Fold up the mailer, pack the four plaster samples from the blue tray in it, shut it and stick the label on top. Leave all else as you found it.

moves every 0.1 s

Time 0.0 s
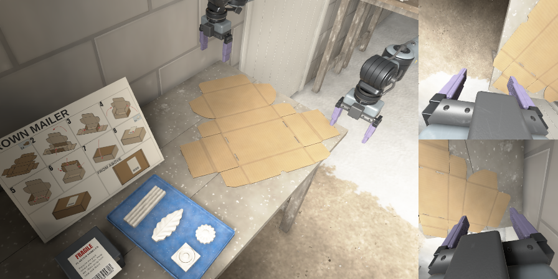C547 R504661497500600500427500568094e577615550 L606675418500600500427500568094e678619473

hold
B500501498
B501504493
B502508487
B504511480
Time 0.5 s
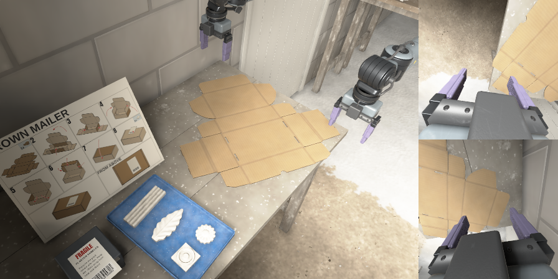C547 R504661499500600500428500570094e578615550 L604675418500600500428500570094e678619471

B505515473
B506519466
B507522460
B509525455
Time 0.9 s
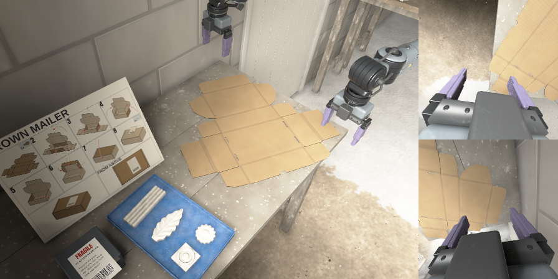C547 R505661506500600500434500575094e584615550 L598675416500600500434500575094e675619462

B510528449
B511531443
B512534439
B513536435
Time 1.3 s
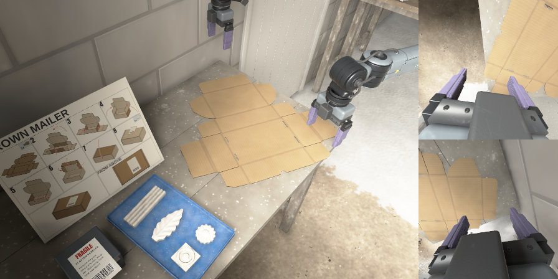C547 R509661520500600500449500586094e594615550 L584675415500600500449500586094e668619447

B514538430
B515540427
B515542424
B516543421
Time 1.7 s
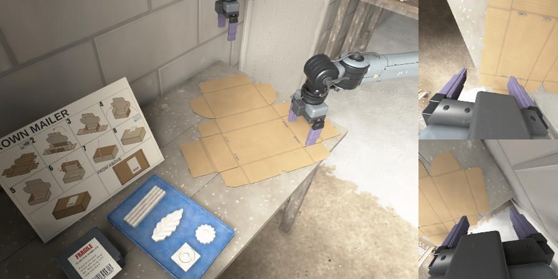C547 R517661536500600500470500595094e606615546 L567675417500600500470500595094e656619429

B517544419
B517545417
B517545416
B517546416
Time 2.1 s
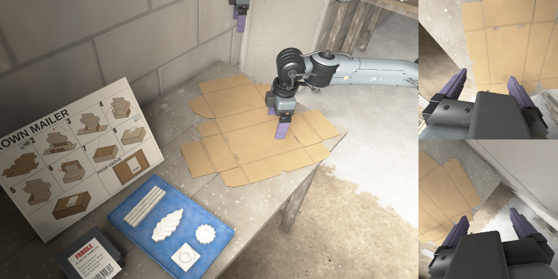C547 R530661552500600500494500600094e619615539 L548675424500600500495500600094e638619414

B517546416
B517545417
B517544419
B517543420
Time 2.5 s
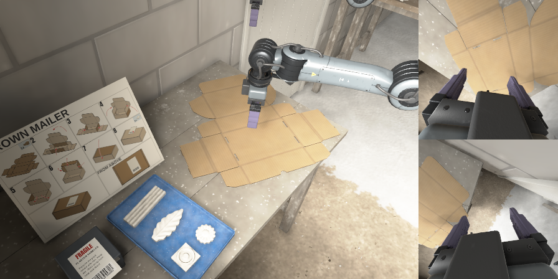C547 R547661564500600500520500598094e630615529 L533675436500600500520500598094e617619403

B516542422
B515541426
B514539429
B513537433
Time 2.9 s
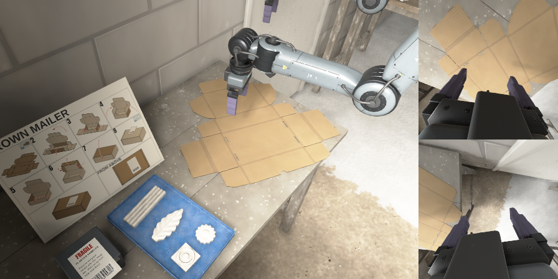C547 R564661570500600500542500591094e637615518 L521675449500600500542500591094e595619398

B512535437
B511532442
B510529447
B509526452
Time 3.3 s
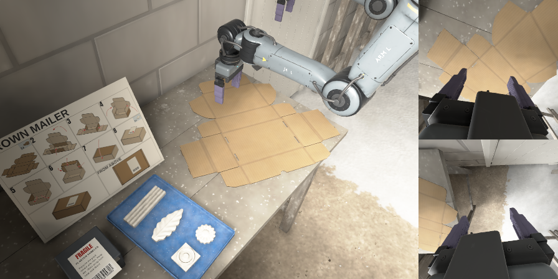C547 R578661573500600500557500582094e641615508 L514675461500600500557500582094e578619397

B508523458
B507520464
B505516470
B504513477
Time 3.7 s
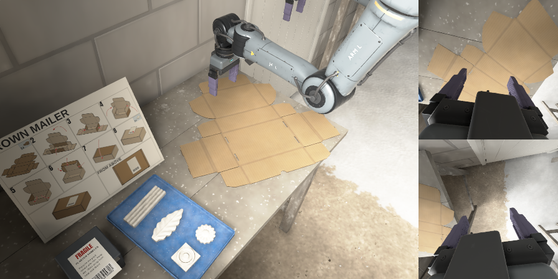C547 R588661573500600500566500575094e642615501 L511675470500600500566500575094e567619399

B503509484
B502505491
hold
hold
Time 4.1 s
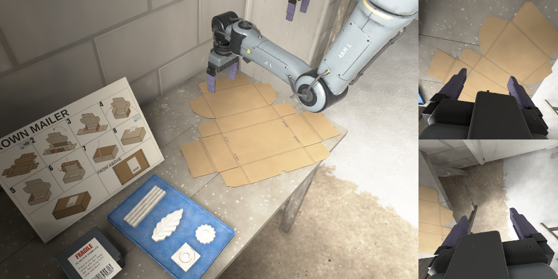C547 R590661573500600500569500573094e642615500 L510675472500600500569500573094e564619399

hold
hold
hold
L499500500
L495500499500500502500
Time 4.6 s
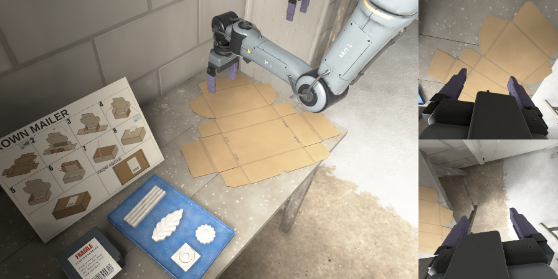C547 R590661573500600500569500573094e642615500 L510675472500600500569500573094e564619399

L489501498500500506500
L482501496501499509500
L477501495502500511500
L474501495503500512500
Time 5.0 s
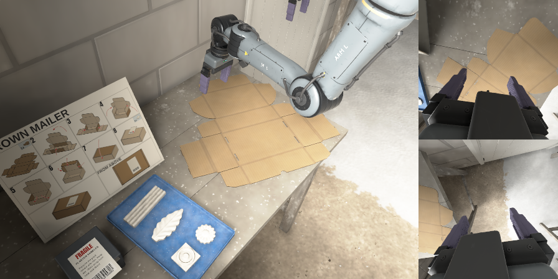C547 R590661573500600500569500573094e642615500 L502675470485599502568509573094e560619394

L473501494504501514500e478497475
L473501493505502514500e473495469
L475503490506503513500e472493468
L480505489506504511500e472490467
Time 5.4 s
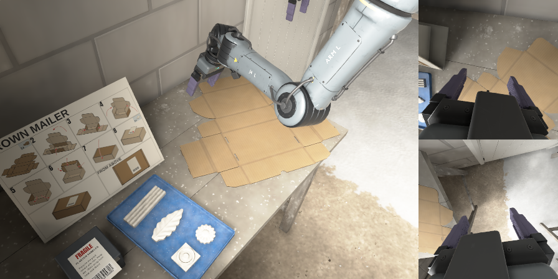C547 R590661573500600500569500573094e642615500 L491676468468594508567517572094e549617382

L486508486506505508500e471486465
L492511481507506504500e472483463
L499515473506506500500e473480462
L506518465503505497500e473477463
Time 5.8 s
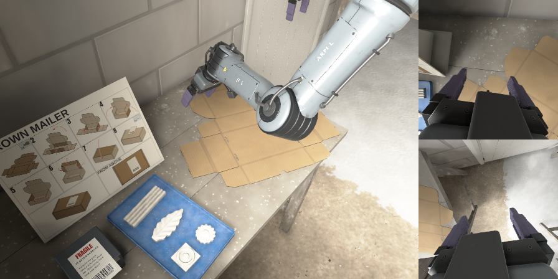C547 R590661573500600500569500573094e642614500 L488682457462590520572515568094e537610366

L510520457501504493500e474474465
L513521450499503490500e477472467
L516520442497501488500e480471469
L518517438495499487500e482470472
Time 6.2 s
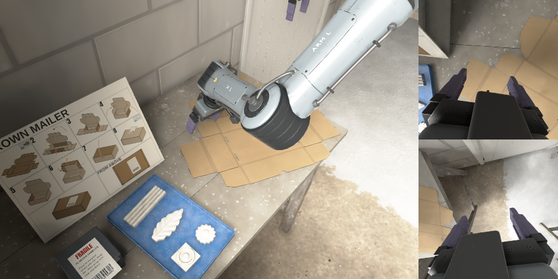C547 R590661573500600500569500573094e642615500 L494690434477595519576506565094e526597351

L518513436493497486500e484471476
L516509438492495487500e487473480
L514505442491495489500e490476483
L513502450492495490500e492480487
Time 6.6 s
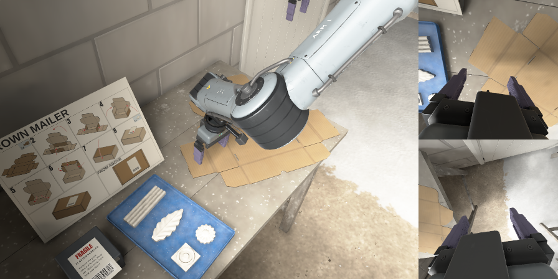C547 R590661573500600500569500573094e642614500 L501694408493600506571501570094e521585341

L510500461494495492500e494484490
L506499472495497495500e496489494
L504499484497498497500e498494497
hold
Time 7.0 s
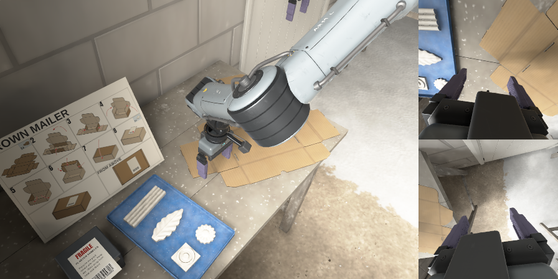C547 R590661573500600500569500573094e642614500 L504693397500600500568500573094e519580338

L500500499
hold
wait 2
R499500500501500500500
R497501499502500499500
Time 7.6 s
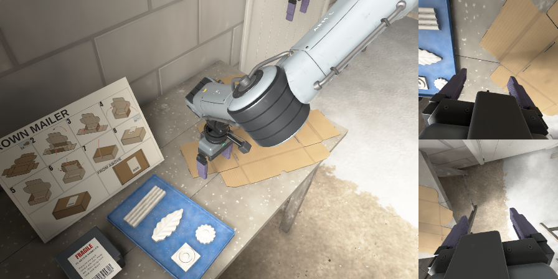C547 R590661573500600501569500573094e643615500 L504693397500600500568500573094e519580338

R494502497504501498500
R491502496505501498500
R489503494506501499500
R487505491507501499500
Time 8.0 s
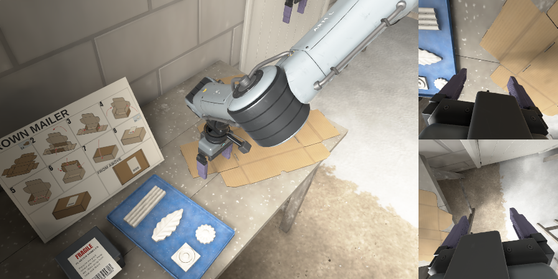C547 R586662571503600508570493571094e645615500 L504693397500600500568500573094e519580338

R485507486508500499500
R482509482508500500500
R480511476507500502500
R481513469506499503500e510503497 L500500500
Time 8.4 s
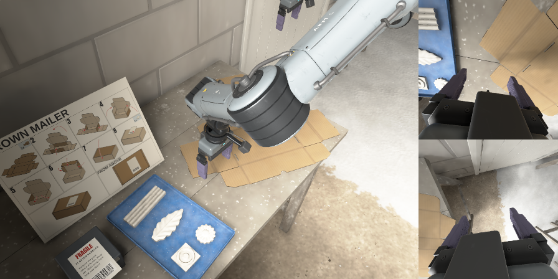C547 R579666564503598519570484570094e650616498 L504693397500600500568500573094e519580338

R483516463504499503500e511502499
R485520456502498504500e513501502
R489524442501498505500e517502501
R494531424498498506500e519503498
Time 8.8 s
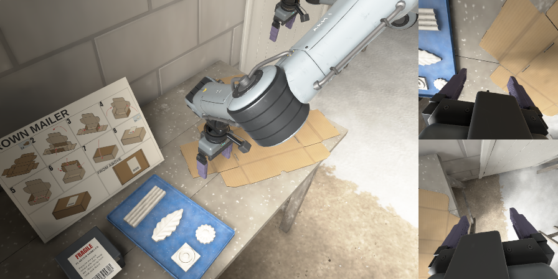C547 R572672550499597525569483570094e654617498 L504693398500600501568500573094e519580338

R502532420494498505500e518503496
R508526434493498503500e514502495
R512522442492499501500e512501495
R518522442491499499500e511501495
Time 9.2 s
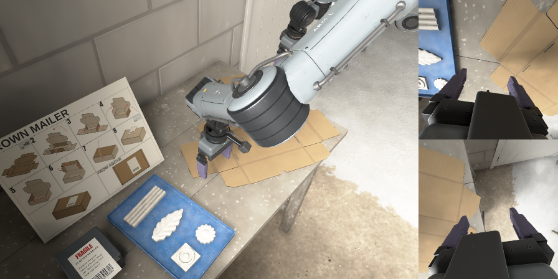C547 R575684519493598517568492573094e661618497 L504693398500600500568500573094e519580338

R521519445491499498500e510501495
R523516451492500497500e509502496
R523513459493501497500e508501497
R522510466494500497500e507501497
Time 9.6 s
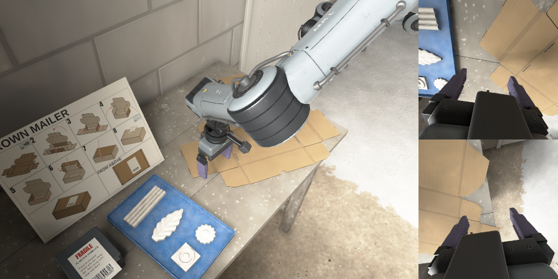C547 R583690499496600507568498573094e666618496 L504694397500600500568500573094e519580338

R519507474495500497500e505501498
R513505482496500498500e503500498
R508503490497500498500e501500498
R503501496499500499500
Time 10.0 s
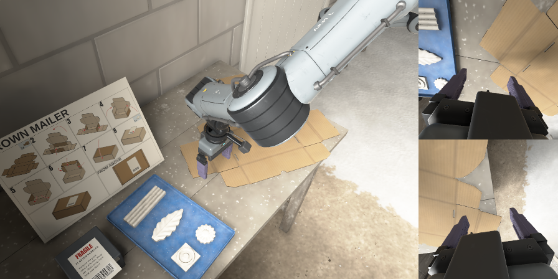C547 R590693489499600501568500573094e668618495 L504693397500600500568500573094e519580338

hold
hold
R500506501500500500460 L500506500499500500460
R500513501500500500460 L500512500499500500460
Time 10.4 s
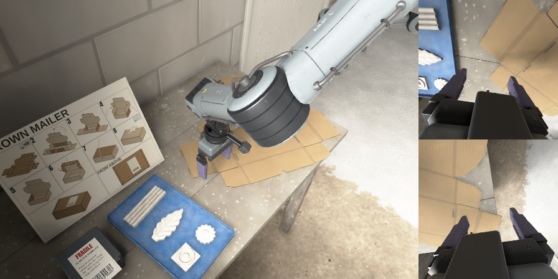C547 R591694488500600500568500573094e668618496 L504694397500600500568500573094e519581338

R501516501500500500460 L501516501500500500460
R501515501 L500516500
R500513500500500500460 L500513499500501500460
R500509500500500500460 L500509500500501500460
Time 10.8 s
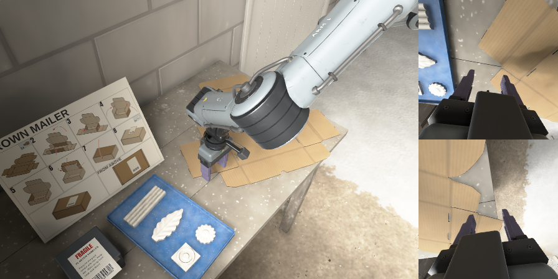C547 R591701488500600500568500573054e668617499 L504701397500600500568500573054e521585341

R500504500500500500460 L500505500500500500460
R500501500500500500460 L500501500500500500460
L500500500
R500500500
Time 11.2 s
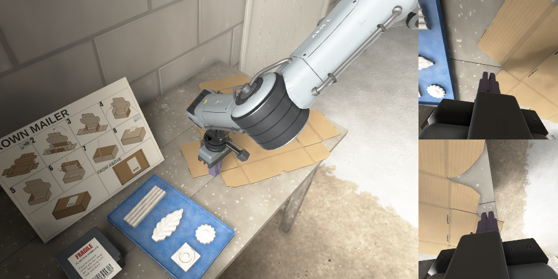C547 R591702488501600500568499573000e667617500 L504702397500600500569500573000e521585341

hold
hold
R501513499 L501513501
R501526499 L502525501
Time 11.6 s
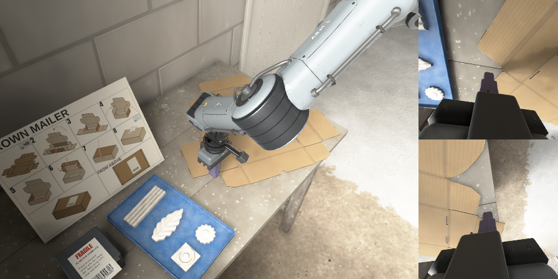C547 R591706488501600500568500573000e667616500 L504706398500600500569500573000e521587342

R502525501 L503525501
R500517501 L501517500
R499511500 L499511500
R500506499 L499507500
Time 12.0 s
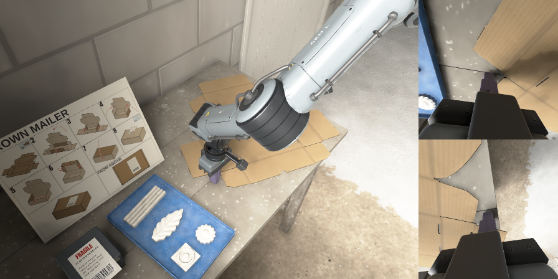C547 R591713488501600500568500573000e665616502 L504713398500600499569500573000e523592346

R501503500 L500503500
hold
hold
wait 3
R499499499 L501500502
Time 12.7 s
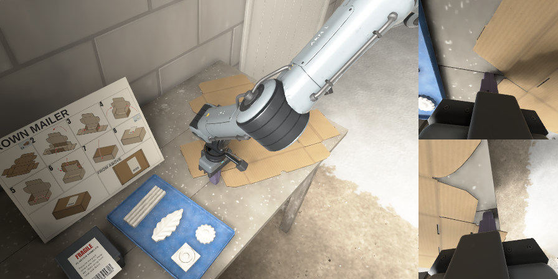C547 R591714488500600500568500573000e665616502 L504714398500600500569500573000e524592346

R498499496 L502499504
R496499491 L504499509
R495500488 L506499511
R497500494 L509500507
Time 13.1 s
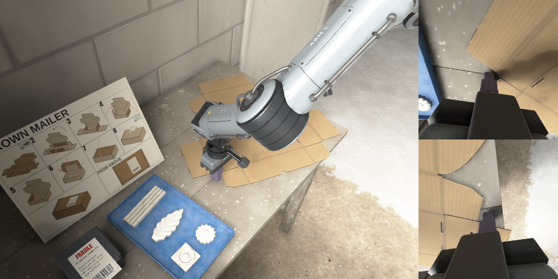C547 R590713485500600500568500573000e664617500 L506713401500600500569500573000e524593347

R501500502 L513500501
R505500508 L521501496
R508500511 L528501494
R509500514 L535500493
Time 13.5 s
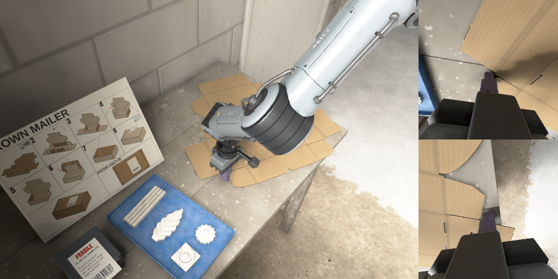C547 R591713488500600500568500573000e665616501 L515713400500600500569500573000e526593344

R510500516e507496510 L540500493e506497487
R509500515 L543501493
R509500515 L543500494
R509500513 L543500494
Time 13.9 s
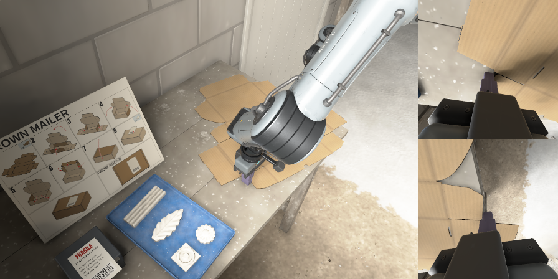C547 R595713494500600500568500573000e668615505 L533713397500600500569500573000e530593339

R508500513 L543501495
R507500512 L543501497
R507500511 L542500497
R507501508 L538500499
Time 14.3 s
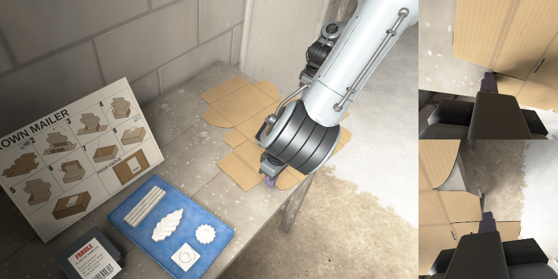C547 R599713500500600500568499573000e671613507 L551713395500600499569501573000e535594336

R505501506 L532500500
R503500504 L523500501
R502500502 L516500501
R500500501 L508500500
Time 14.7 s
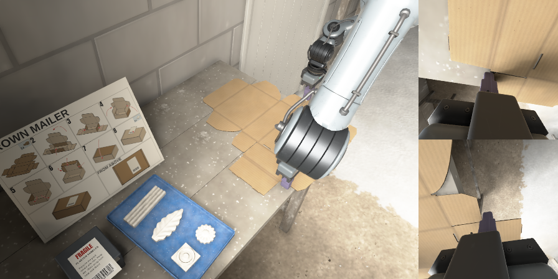C547 R601713503501600501568499573000e673613508 L562714394500600499569501573000e539596335

R500500502 L503500499
R499499506 L500499494
R500497510 L499497490
R500498508 L499498493
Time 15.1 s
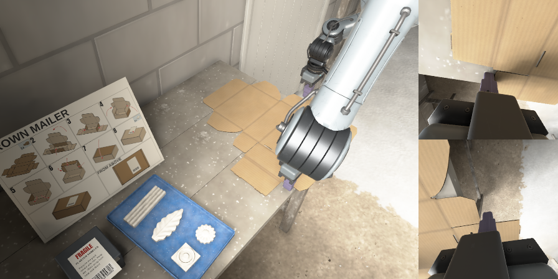C547 R600713505500600500568500573000e673612509 L563713393500600500569500573000e538594333

hold
L500500500
hold
R500498500 L500498499
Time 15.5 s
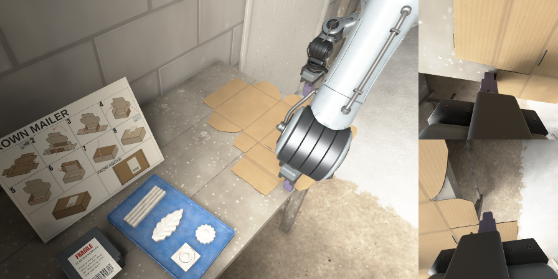C547 R601713506500600500568500573000e672612510 L563713392500600500569500573000e538594333

R500490500 L500491500e494495499
R500483500499500501540 L501484503500500500540
R501484502497500503540 L506487520500500501540
R504488504494500505540 L515496539500499500540
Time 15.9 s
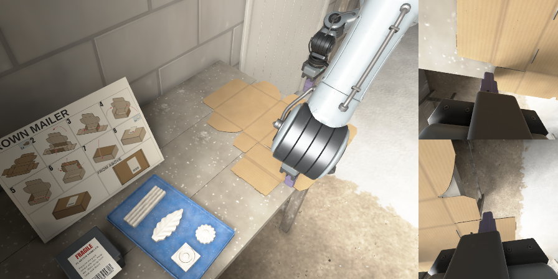C547 R600707506498600498568503573003e675611510 L564708394500600500569501573000e537593333

R508488507491500508540e519490511 L521500555500500500540
R506486508489500510540 L522500560500500500540
R500487504488500511532 L522500560500500500540
R493489500488500511500 L522500557500500500540
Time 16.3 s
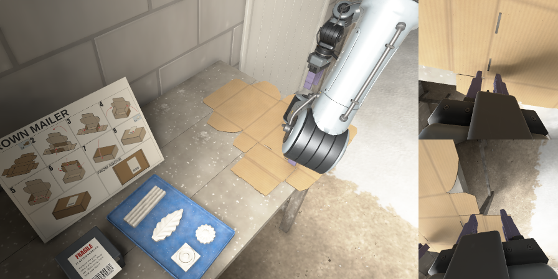C547 R602702509484597483566523571061e684607514 L573708419500600500568500573036e547608348

R489492498489501511500 L519499551500500500540e520523540
R488495497489501511500 L515501542500500500540
R489497496490500510500 L508508524500500501529
R491498496491500508500 L503514507
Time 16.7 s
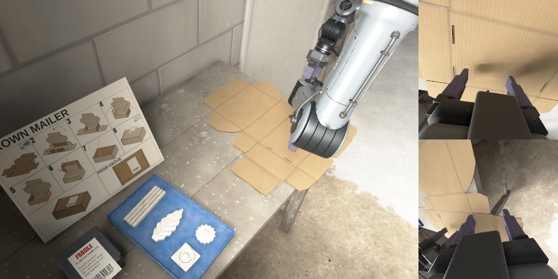C547 R598699507469590468561544565064e685606514 L580709437499600500568500573093e553616362

R493498497493500506500 L499515499
R495498498495500505500 L500512499
L500507500
R500500500 L500506500500500500500
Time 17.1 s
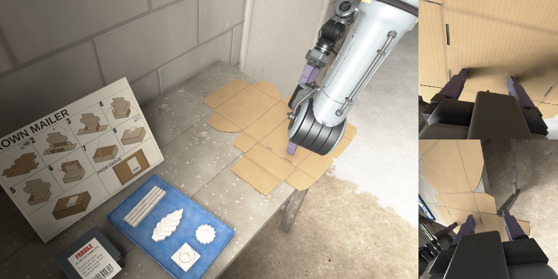C547 R595698506463584461558554562064e685607514 L580713437500600500568500573093e553616364

R500500501
hold
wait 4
R502500501
hold
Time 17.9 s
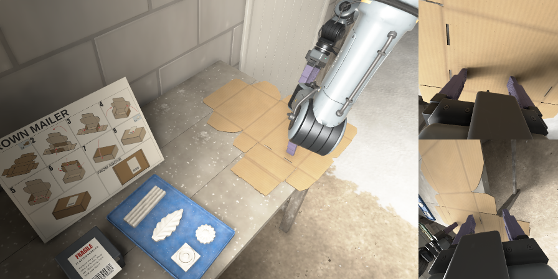C547 R595698506463584461558554561064e685607514 L580713437500600500568500573093e553616364

hold
R500499501
R499504499
R496514496
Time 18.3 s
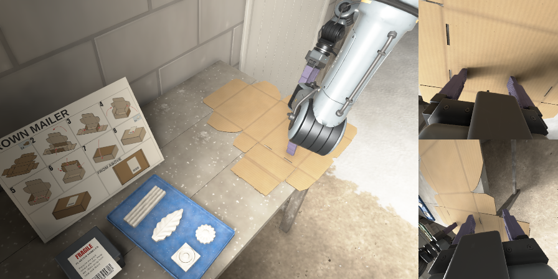C547 R595700506463585461558553561064e684607514 L580713437500600500568500573093e553616364

R491523491
R487528487
R486527485
R487522486501500499500
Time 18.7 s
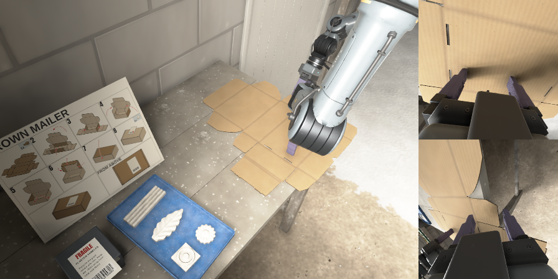C547 R589712500463584461558554561064e676611510 L580713437500600500568500573093e553616364

R491510491
R496495496
R499486500501500499500
R498484500502500498500
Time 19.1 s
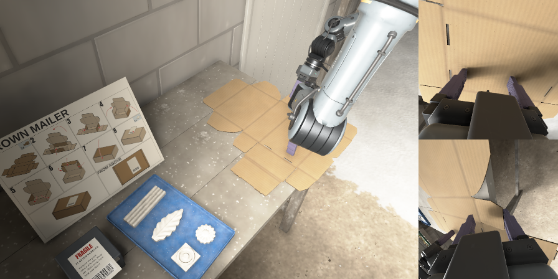C547 R587709498465586462559552562064e674612508 L580713437500600500568500573093e553616364

R494485498505500496500
R490485495507500493500
R486485492510500491500
R482485490512500489500
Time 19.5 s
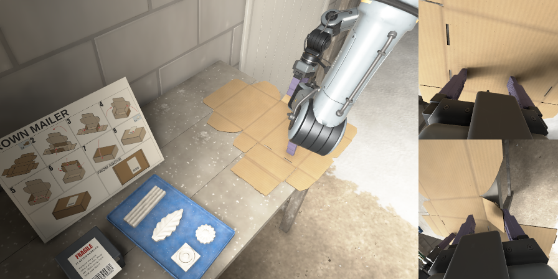C547 R584704496473592472563539567064e673613508 L580713437500600500568500573093e553616364

R480487487512500488500
R478490485513500487500
R480497484514500487500
R480504484514500487500
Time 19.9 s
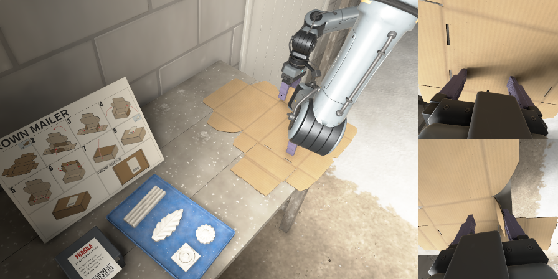C547 R574700489493600493569509572064e657615504 L580713437500600500568500573093e553616364

R486512488510500490500
R494522495505500495500
R503522503502500499460
R506511506500500501460
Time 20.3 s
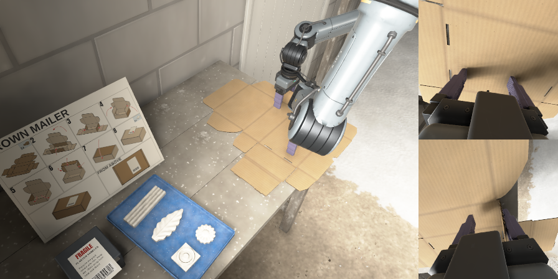C547 R572708488500600501569499572064e647615500 L580713437500600500568500573093e553616364

R507503507499500501460
R508500507
R507499507500499500460
R507500508500500500462e504498507
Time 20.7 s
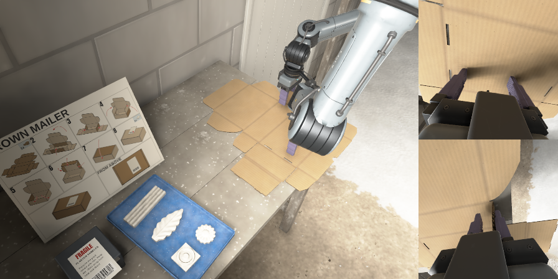C547 R575708490500600500569500573030e650615502 L580713437500600500568500573093e553616364

R507500508500500500500
R506500507
R503500503
hold
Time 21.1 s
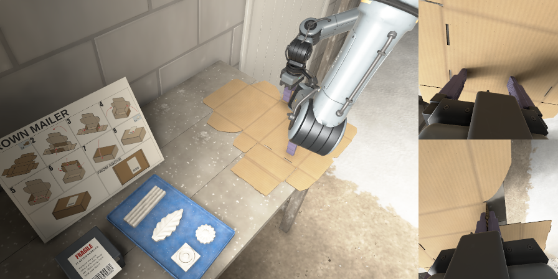C547 R578708493500600500569500573007e652614505 L580713437500600500568500573093e553616364

R501500501500500500497
hold
hold
R502498500
R504496498
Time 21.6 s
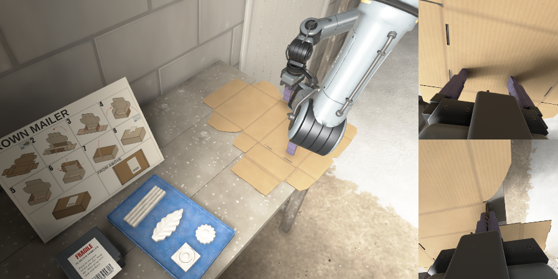C547 R578707493500600500569500573007e653614505 L580713437500600500569500573093e553616364

R507494495
R509492492
R513491488500500499504
R515492485
